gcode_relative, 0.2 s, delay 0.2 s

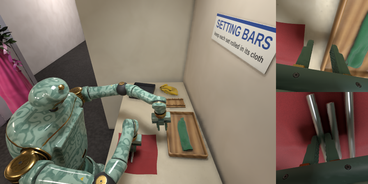R 483 2 19, -1 0 -100, -100 4 1, 14. L 669 109 88, 13 -1 -99, 99 -5 13, 35. Base. Camera 582 -481 786, -8 82 -57, 100 5 -5

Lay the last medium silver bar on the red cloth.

T1 G91 G1 X-0.4 Y0.3 Z-1.8 A0.0 B0.0 C0.0 S9.3
